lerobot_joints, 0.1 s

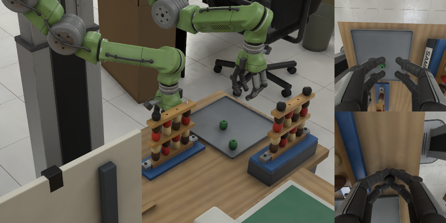R joints -43 -5 35 54 149 101 15, 374 79 18, 0 0 -100, -100 4 0, 0, tips 18 -8 147, 18 6 147, -18 8 147, -18 -10 147. L joints 12 9 18 81 52 -138 -140, 509 293 139, 0 0 -100, 100 1 0, 22, tips 19 19 147, 18 -19 146, -18 -19 147, -18 19 146. Torso joints 846. Base. Camera 1361 -853 1019, -60 57 -57, 67 74 3
{"right_j1.pos": -43.4, "right_j2.pos": -4.8, "right_j3.pos": 34.7, "right_j4.pos": 54.3, "right_j5.pos": 148.7, "right_j6.pos": 101.0, "right_j7.pos": 14.6, "right_grip.pos": 0, "right_thumb_x.pos": 18.4, "right_thumb_y.pos": -8.4, "right_thumb_z.pos": 146.7, "right_index_x.pos": 18.4, "right_index_y.pos": 6.0, "right_index_z.pos": 146.8, "right_middle_x.pos": -18.4, "right_middle_y.pos": 7.7, "right_middle_z.pos": 146.9, "right_ring_x.pos": -18.4, "right_ring_y.pos": -9.5, "right_ring_z.pos": 146.5, "left_j1.pos": 12.4, "left_j2.pos": 9.1, "left_j3.pos": 18.1, "left_j4.pos": 80.5, "left_j5.pos": 52.1, "left_j6.pos": -137.5, "left_j7.pos": -140.0, "left_grip.pos": 17, "left_thumb_x.pos": 18.5, "left_thumb_y.pos": 18.9, "left_thumb_z.pos": 146.6, "left_index_x.pos": 18.4, "left_index_y.pos": -18.7, "left_index_z.pos": 146.1, "left_middle_x.pos": -18.4, "left_middle_y.pos": -18.8, "left_middle_z.pos": 146.5, "left_ring_x.pos": -18.4, "left_ring_y.pos": 18.7, "left_ring_z.pos": 146.4, "t1.pos": 846.1, "forward.pos": 0.0, "left.pos": 0.0, "turn_left.pos": 0.0}

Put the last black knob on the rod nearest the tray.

{"right_j1.pos": -43.4, "right_j2.pos": -5.5, "right_j3.pos": 35.8, "right_j4.pos": 54.9, "right_j5.pos": 148.1, "right_j6.pos": 102.4, "right_j7.pos": 13.9, "right_grip.pos": 0, "right_thumb_x.pos": 18.4, "right_thumb_y.pos": -4.1, "right_thumb_z.pos": 146.4, "right_index_x.pos": 18.4, "right_index_y.pos": 4.8, "right_index_z.pos": 145.9, "right_middle_x.pos": -18.4, "right_middle_y.pos": 7.7, "right_middle_z.pos": 145.9, "right_ring_x.pos": -18.4, "right_ring_y.pos": -4.6, "right_ring_z.pos": 146.5, "left_j1.pos": 12.4, "left_j2.pos": 9.1, "left_j3.pos": 18.1, "left_j4.pos": 80.5, "left_j5.pos": 52.1, "left_j6.pos": -137.5, "left_j7.pos": -139.9, "left_grip.pos": 17, "left_thumb_x.pos": 18.6, "left_thumb_y.pos": 18.3, "left_thumb_z.pos": 146.6, "left_index_x.pos": 18.4, "left_index_y.pos": -17.9, "left_index_z.pos": 146.3, "left_middle_x.pos": -18.4, "left_middle_y.pos": -18.9, "left_middle_z.pos": 146.5, "left_ring_x.pos": -18.4, "left_ring_y.pos": 18.0, "left_ring_z.pos": 146.4, "t1.pos": 846.1, "forward.pos": 0.0, "left.pos": 0.0, "turn_left.pos": 0.0}
